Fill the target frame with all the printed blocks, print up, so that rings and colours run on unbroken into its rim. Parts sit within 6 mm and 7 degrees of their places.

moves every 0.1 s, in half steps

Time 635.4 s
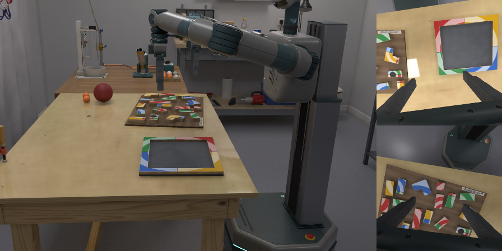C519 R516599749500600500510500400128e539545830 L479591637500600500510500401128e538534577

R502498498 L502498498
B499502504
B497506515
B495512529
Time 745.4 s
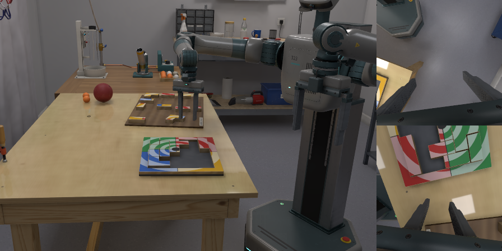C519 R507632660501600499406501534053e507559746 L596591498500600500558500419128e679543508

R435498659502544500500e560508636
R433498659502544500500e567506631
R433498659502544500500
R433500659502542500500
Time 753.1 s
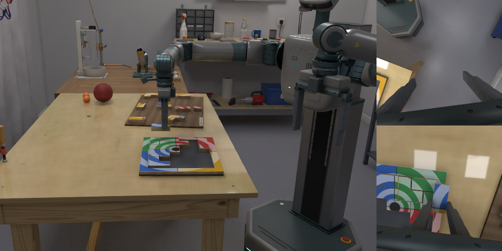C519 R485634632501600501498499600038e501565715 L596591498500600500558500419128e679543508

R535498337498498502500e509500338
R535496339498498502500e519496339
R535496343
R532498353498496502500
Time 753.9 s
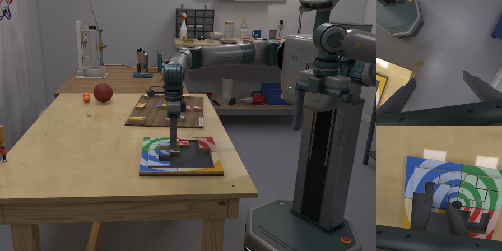C519 R496635583501600501495499600038e511565667 L597591498500600500558500419128e679542508

R507532461
R505528478
R501520492
hold
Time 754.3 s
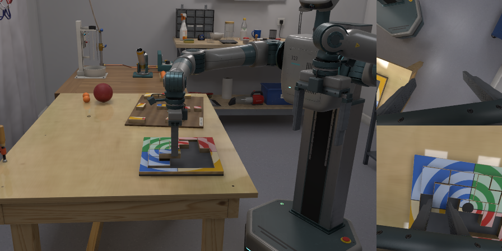C519 R497640577501600500495500600038e513568661 L596591498500600500558500419128e679542508

R500502502
hold
R502498502500498500500
hold
hold
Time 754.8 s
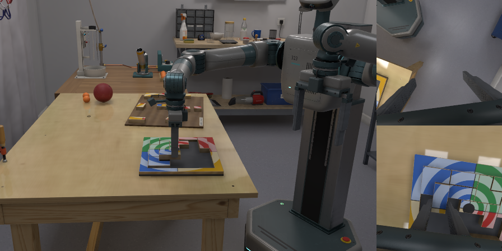C519 R497641577501600500494500600038e514569661 L597591498500600500558500419128e679542508

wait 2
R500498504
R499498506
R499498508
hold
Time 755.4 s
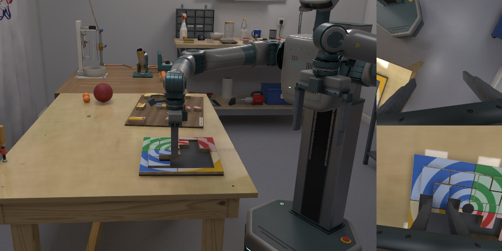C519 R496641578501600500494500600038e513569661 L597591498500600500558500419128e679542508

hold
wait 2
R502500500
R504500500500502500500
R504504500
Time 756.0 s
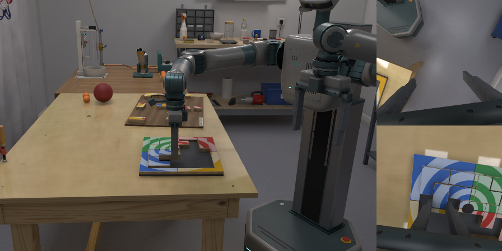C519 R497641578501600500494500600038e513569661 L597591498500600500558500419128e679542508

R502508502
R502510502
R500512504
R500512502
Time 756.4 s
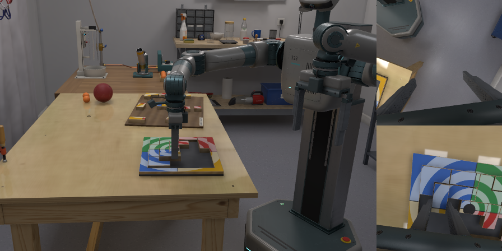C519 R497643577501600500495500600038e514570661 L597591498500600500558500419128e679542508

R500512504
R502512502
R502512502
R502512502
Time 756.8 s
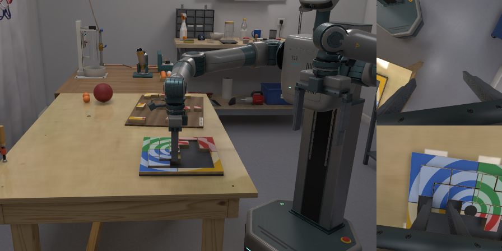C519 R497645577501600500495500600038e514571661 L597591498500600500558500419128e679542508

R502510504
R502506504
hold
hold
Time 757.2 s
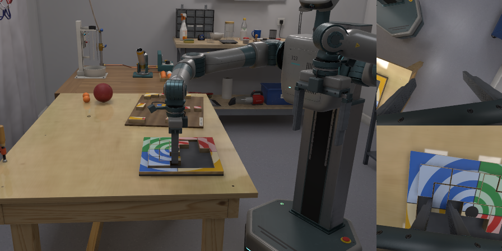C519 R497647577501600500495500600038e514572661 L597591498500600500558500419128e679542508

R500498502
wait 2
R502498502500500500510
R502498502500500500506
hold
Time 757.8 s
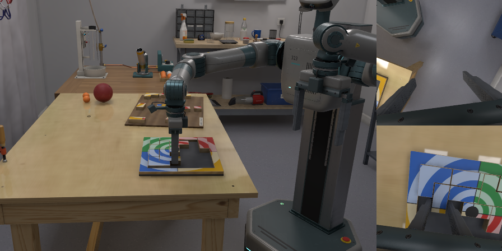C519 R497647577501600501495499600044e514572661 L597591498500600500558500419128e679542508

hold
R500492504
R500480504
R499458506
R501430508498496500500
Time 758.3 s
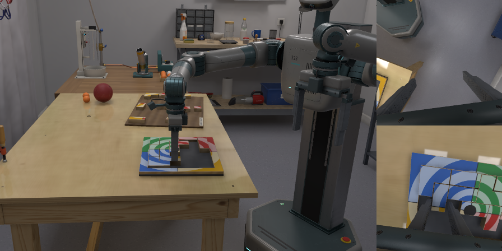C519 R497643578501600501495499600044e514571661 L597591498500600500558500419128e679542508

R501420522498486500540
R501434546500470500540
R497460580500450500540
R493482614500430500517
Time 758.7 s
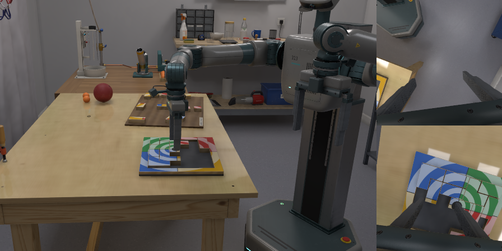C519 R496633586500600500475500597094e510565668 L597591498500600500558500419128e679542508

R491492640500416500500
R494498656500408498500
R495498663500406498500
R495500665502404498500
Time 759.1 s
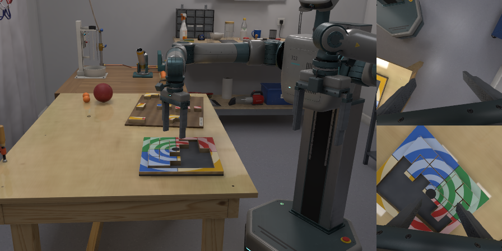C519 R495632611500600499430500571094e502564694 L597591498500600500558500419128e679542508

R495500665502404498500
R493500664502404498500
R493500664502404498500
R493500664502404498500e516498651
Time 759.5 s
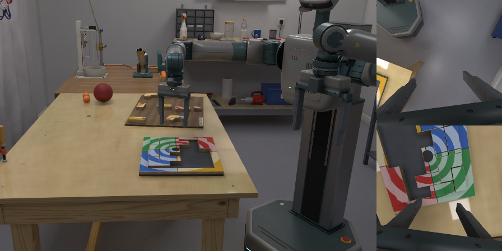C519 R494632639499600499403500522094e501565721 L597591498500600500558500419128e679543508

R493500664502404498500e526496650
R493498664502406498500
R495500665502406498500
R495500665502406498500
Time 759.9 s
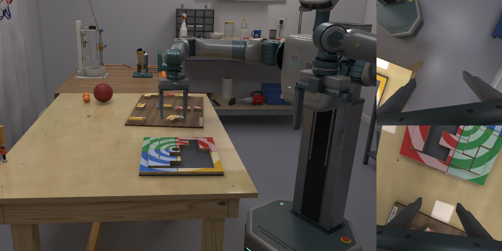C519 R492632666500600500406500467094e507564747 L596591498500600500558500419128e679543508

R493500658500404498500
R494498648500406498500
R494500634500408498500
R497504614502414500500
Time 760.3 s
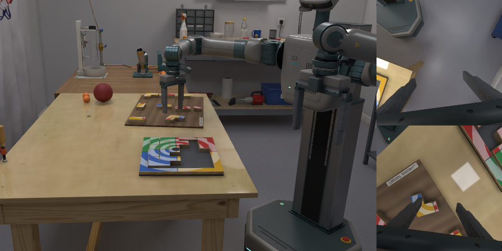C519 R491633691500600499437500422094e518565769 L596591498500600500558500419128e679543508

R497510592502424500500
R498520566502440500500
R499524544502458500500
R501522526502474500500
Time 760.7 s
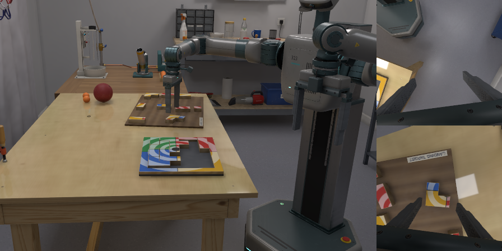C519 R490636702500600500467500406094e525566779 L596591498500600500558500419128e679543508

R501514512
hold
R502500502
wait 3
R502498500
R502498498
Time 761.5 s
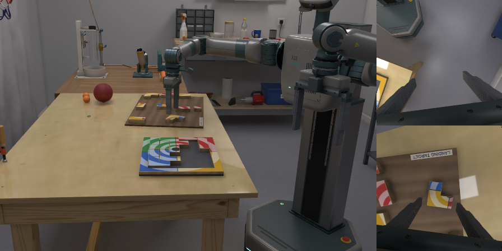C519 R490638703500600500470500405094e526566780 L596591498500600500558500419128e679543508

hold
hold
hold
R502510498
R502522498500498500500
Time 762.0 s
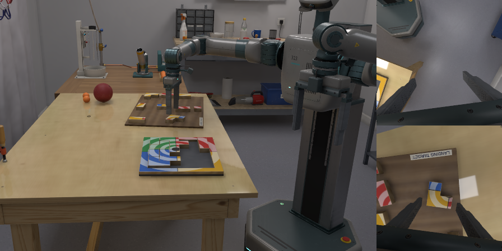C519 R490638703500600500470500405094e526566780 L596591498500600500558500419128e679543508

R502538498
R502544500
R502542500
R502530500e495498495
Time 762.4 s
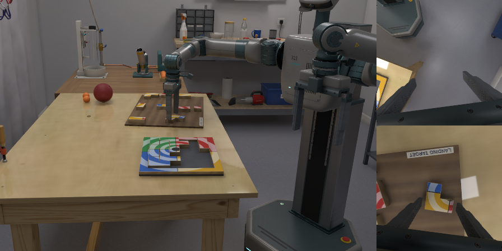C519 R490644702501600501471501404094e525568779 L596591498500600500558500419128e679543508

R502516500e496498496
R502506500498500502472
R502500500
R502498502500500500500
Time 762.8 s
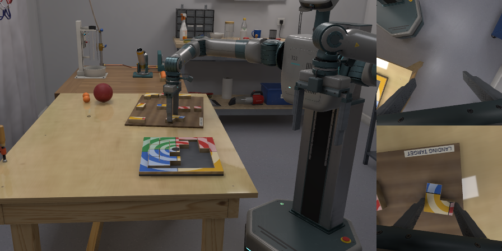C519 R490647702500600500471500404078e525567779 L596591498500600500558500419128e679543508

hold
hold
R502486500
R502470500
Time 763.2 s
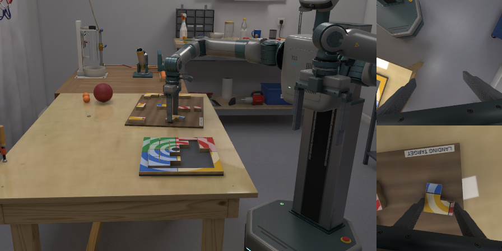C519 R490647702500600500471500404078e525567779 L596591498500600500558500419128e679543508

R502442498
R503424494500504500500
R505432478500516500500
R507456457500534500500
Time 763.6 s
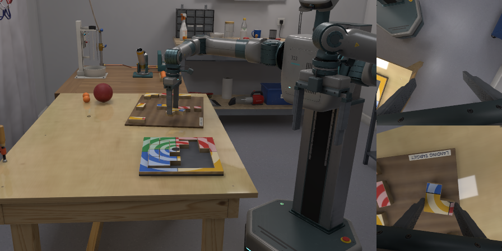C519 R490637701500600500468500405078e525565779 L596591498500600500558500419128e679543508

R512480419500558500500
R515492387500582500500e436496410
R521496359500596500500
R524496348500604500500
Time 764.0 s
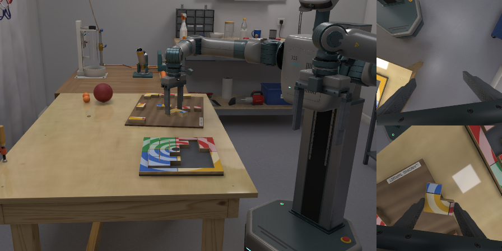C519 R492634685501600500432501426078e516565766 L596591498500600500558500419128e679543508

R525498340500608502500
R526498336498612502500
R526498332498612502500e446498341
R526496330498614502500
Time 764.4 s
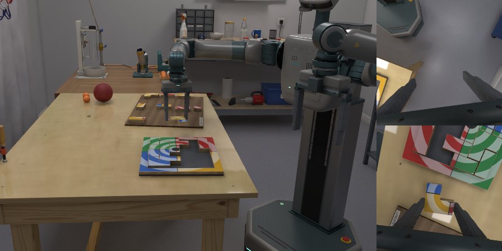C519 R497634657501600501402501482078e505565741 L596591498500600500558500419128e679543508

R526496330498614502500
R526496332498614502500
R526498334498614502500
R525498338498614502500
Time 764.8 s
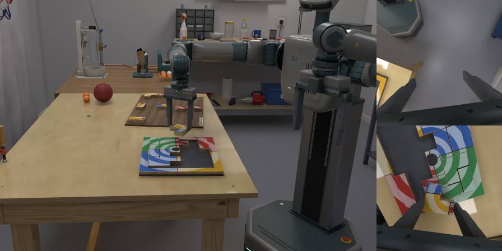C519 R501634628501600500412500547078e501565713 L596591498500600500558500419128e679543508

R522498348500612502500
R520498361498610502500
R516504383498602502500
R513510407498590502500e522504402
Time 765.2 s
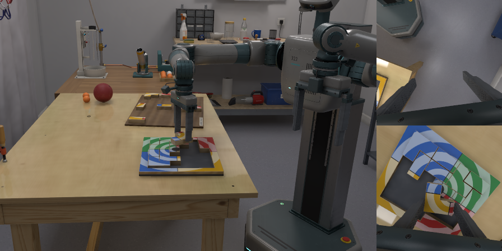C519 R504634603501600501458500591078e503566688 L597591498500600500558500419128e679543508

R510522435498570502500
R505530456498552502500
R503530476498532500500
R501522490
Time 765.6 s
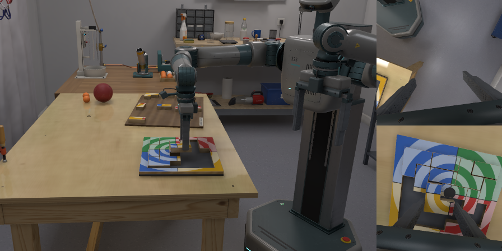C519 R506639593500600500492500600078e506568679 L597591498500600500558500419128e679543508

hold
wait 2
R502498502
hold
hold
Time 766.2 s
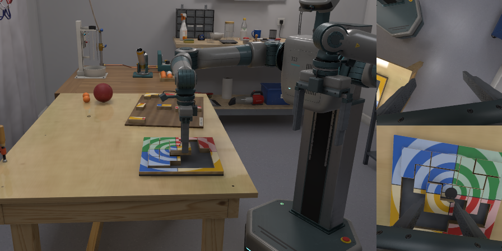C519 R506641593501600500494500600078e506569678 L597591498500600500558500419128e679543508

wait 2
R500500504
R500500504500502500500
R498504504
R500506502
R500510502
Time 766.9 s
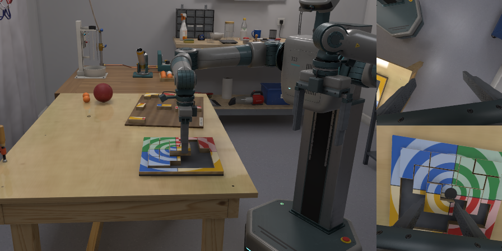C519 R505642593501600500495500600078e506569678 L597591498500600500558500419128e679543508

R502510502
R500512502
R500512502
R500512502
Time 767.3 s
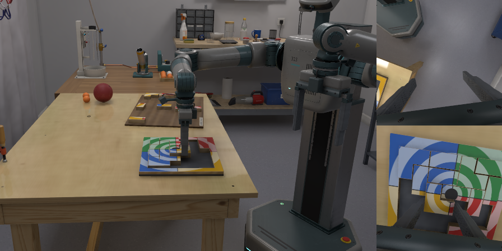C519 R505644593501600500495500600078e506571678 L597591498500600500558500419128e679543508

R502512502
R502512502
R502512504
R502510504
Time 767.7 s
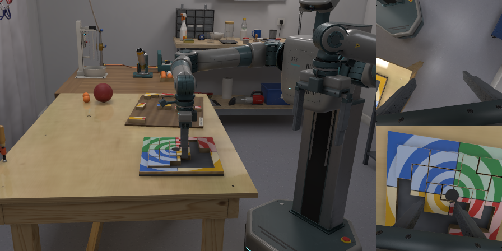C519 R506646593501600500495500600078e506572678 L597591498500600500558500419128e679543508

hold
hold
R500500502
hold
R500500502500500500510
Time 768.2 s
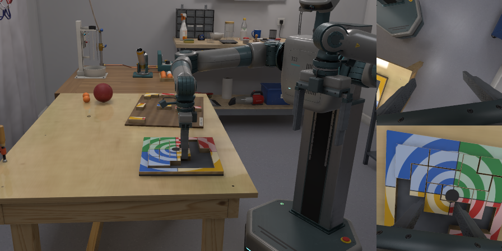C519 R506647593500600500495500600078e506572678 L597591498500600500558500419128e679543508

R502500502500500500506
hold
hold
R500492502
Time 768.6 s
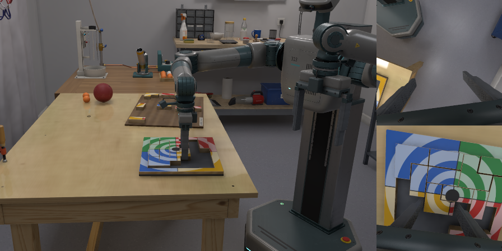C519 R506647593500600500495500600084e506573678 L597591498500600500558500419128e679543508

R500480502
R500458504
R501428510
R501418526500500500469
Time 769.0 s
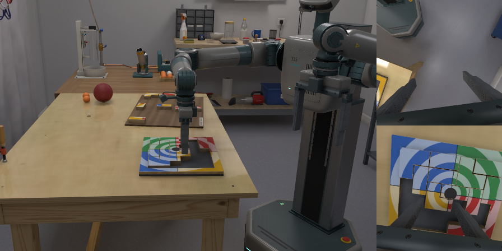C519 R505640594500600500495500600084e506570679 L596591498500600500558500419128e679543508

R500432552
R502460587
R501482625
R502492653
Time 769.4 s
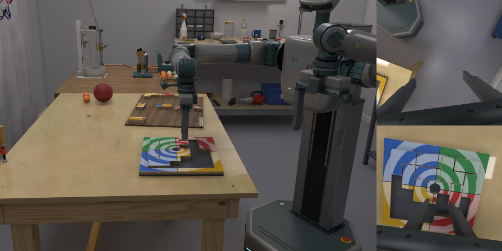C519 R506633605500600500495500600053e503565691 L597591498500600500558500419128e679543508

R502498671
R503500678
R503500680e506500670
R503500680e522494672
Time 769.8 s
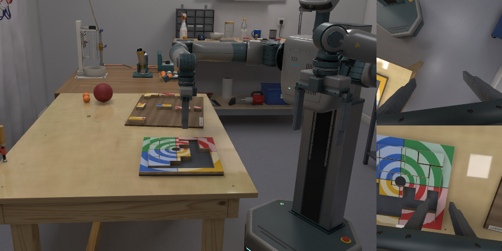C519 R506633634500600499495501600053e501565720 L597591498500600500558500419128e679543508

R503498680502498498500e530498671
R505500682e544504670
R505500682e558506670
R505500682e571504668
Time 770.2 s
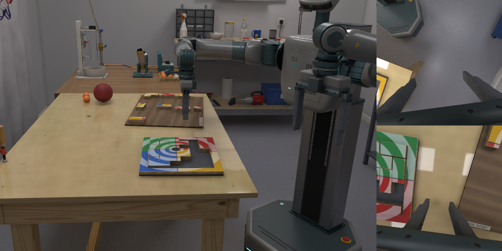C519 R506633664500600499494501600053e508565750 L596591498500600500558500419128e679543508

R505500680e585502663
R503500680e598502657
R503500680e609500650
R503498680
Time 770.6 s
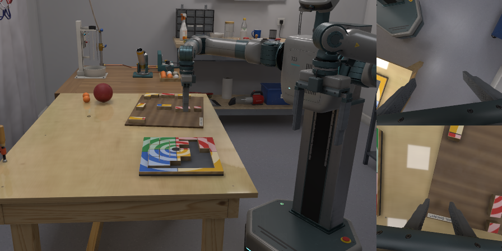C519 R506633698500600499494501600053e525565778 L596591498500600500558500419128e679543508

R505498678
R504498672
R505498664
R503500647e612502578
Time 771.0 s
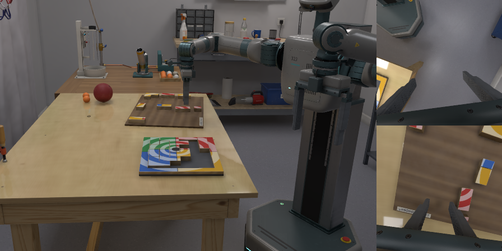C519 R506633727500600499494501600053e547565799 L596591498500600500558500419128e679543508

R503504625e594502559
R502512599e572504541
R503520573e549500528
R502524549e530500518
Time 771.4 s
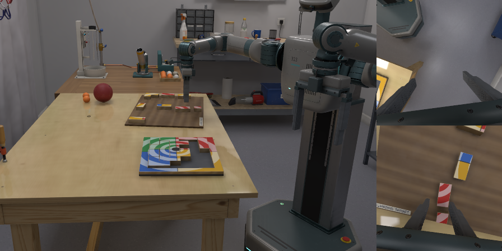C519 R506635743500600500494500600053e561565808 L596591498500600500558500419128e678543508

R503520529e515500508
R500514514e504500502
R501506506e500502500
hold
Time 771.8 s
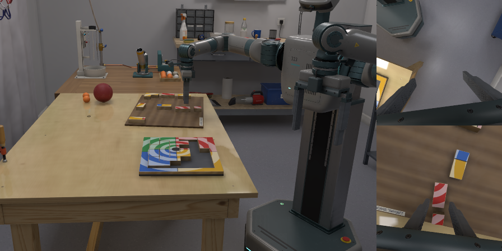C519 R506638746500600500494500600053e564565809 L596591498500600500558500419128e678543508

hold
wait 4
R502498498
hold
hold
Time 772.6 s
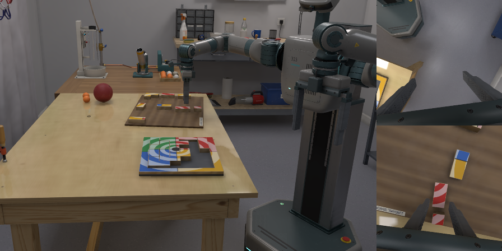C519 R506638746500600500494500600053e564565809 L596591498500600500558500419128e678543508

hold
R502508498500498500500
R502520498
R502536498
R502544500
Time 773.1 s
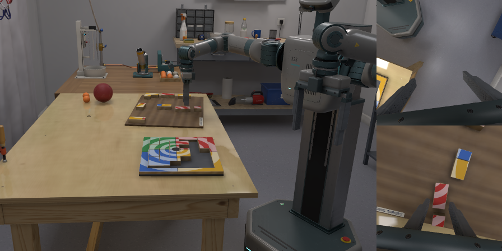C519 R507641746501600500493500600053e563565809 L596591498500600500558500419128e678543508

R502540500
R502530500
R502516500
R502506500500500500473
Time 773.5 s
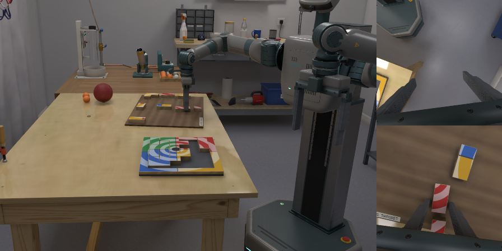C519 R507647746501600500493500600053e562565808 L596591498500600500558500419128e678543508

hold
hold
hold
R500496500
R500486500
